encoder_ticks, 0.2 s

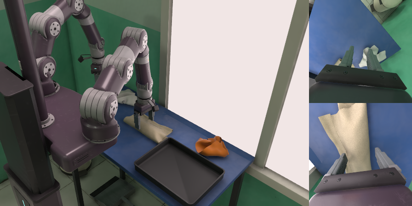R joints -23 68 -8 105 0 15 -67, 433 -28 50, -1 0 -100, -100 -1 1, 85. L joints 15 26 34 96 0 23 -74, 416 283 152, 0 0 -100, 86 51 0, 41. Torso joints 795. Base. Camera -444 -913 1041, 60 56 -58, 69 -72 1
1782,2819,1962,3241,2045,2221,1288,85,2215,2343,2436,3143,2047,2315,1208,41,795,0,0,2048

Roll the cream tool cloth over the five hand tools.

1782,2825,1965,3237,2045,2216,1287,84,2215,2343,2436,3143,2047,2315,1209,41,795,0,0,2048
